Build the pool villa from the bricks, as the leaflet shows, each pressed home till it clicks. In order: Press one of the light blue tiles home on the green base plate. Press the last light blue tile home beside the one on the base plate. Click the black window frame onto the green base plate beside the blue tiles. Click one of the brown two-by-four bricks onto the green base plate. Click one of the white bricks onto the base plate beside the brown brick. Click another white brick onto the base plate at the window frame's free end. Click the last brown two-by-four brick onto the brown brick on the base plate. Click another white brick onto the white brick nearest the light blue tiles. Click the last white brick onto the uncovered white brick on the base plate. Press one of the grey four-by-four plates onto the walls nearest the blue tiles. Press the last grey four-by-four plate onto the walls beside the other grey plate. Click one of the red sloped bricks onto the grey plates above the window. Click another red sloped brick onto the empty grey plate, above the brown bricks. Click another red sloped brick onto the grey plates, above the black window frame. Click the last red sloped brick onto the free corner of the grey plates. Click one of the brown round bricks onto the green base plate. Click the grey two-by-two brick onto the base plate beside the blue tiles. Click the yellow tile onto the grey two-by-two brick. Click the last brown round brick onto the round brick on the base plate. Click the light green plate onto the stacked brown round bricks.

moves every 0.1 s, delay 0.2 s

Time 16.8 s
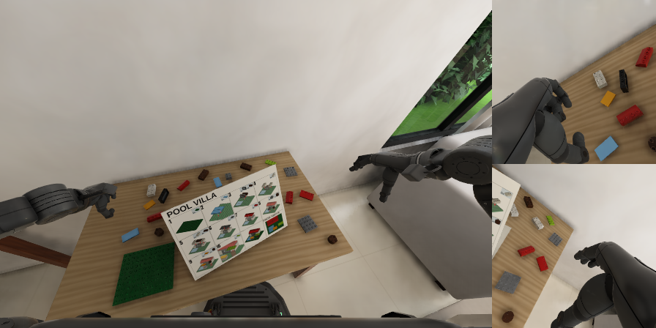C547 R591602322500600500474500596096t515488623i521606624m504606625r487607622l472604602e631586237 L382637320499600500540501408026t516482607i516425608m506457574r490460566l479460560e362551234 E500547

L490553486500492500500
L492551487500493500500
L494543491500495500500
L496534495500497500500
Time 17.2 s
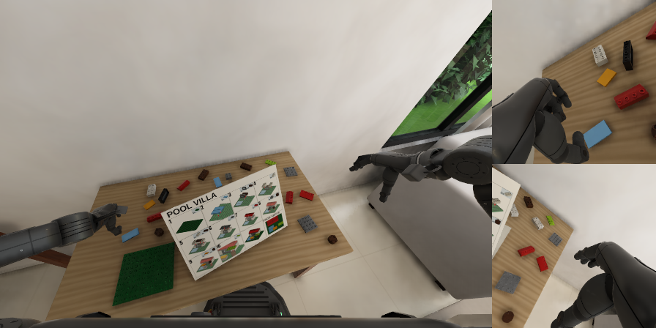C547 R591602322500600500474500596096t515488623i521606624m504606625r487607622l472604602e631586237 L378660314500600500550500413026t516482607i516425607m506457574r490460566l479460560e362560238 E500547

L498524498
L500517500
hold
L500502500
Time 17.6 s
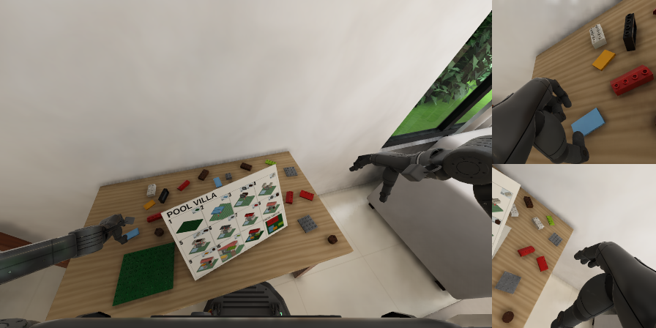C547 R591602322500600500474500596096t515488623i521606624m504606625r487607622l472604602e631586237 L376673312500600500553500415026t516482607i516425607m506457574r490460566l479460560e364569241 E500547

hold
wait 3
L501499502
hold
hold
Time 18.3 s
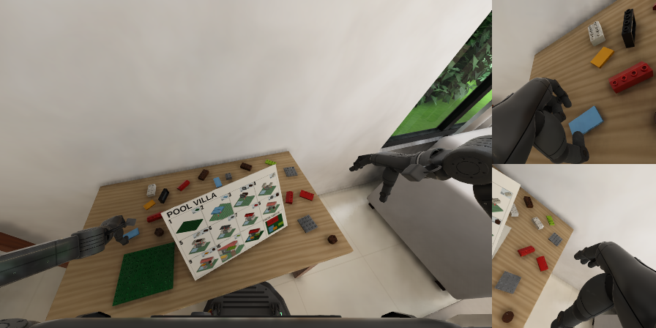C547 R591602322500600500474500596096t515488623i521606624m504606625r487607622l472604602e631586237 L376675312500600500553500415026t516482607i516425607m506457574r490460566l479460560e364571241 E500547

hold
L499510501500498500500e502506506
L498520501500496500500
L498522501
L499519500
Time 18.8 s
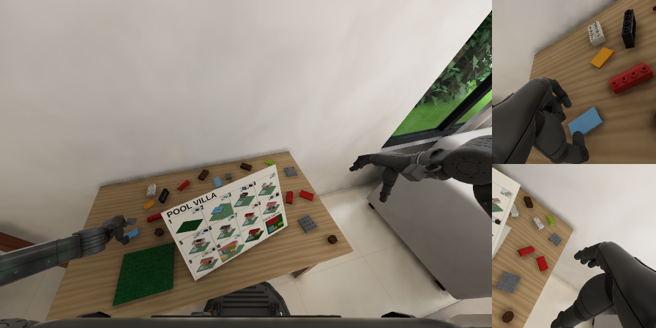C547 R591602322500600500474500597096t515488623i521606624m504606625r487607622l472604602e631586237 L376676312500600500554500416026t516482607i516425607m506457574r490460566l479460560e364572242 E500547

L500513500
L500508500
L500504500
L501502500499499500500
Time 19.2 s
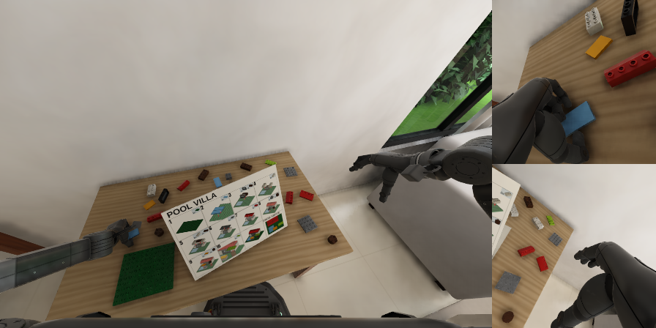C547 R591602322500600500474500596096t515488623i521606624m504606625r487607622l472604602e631587236 L376684312500600500556500417026t516482607i516425607m506457574r490460566l479460560e366578244 E500547

hold
Li500499501
Lt501497500i500502501
Lt501495500i500504501
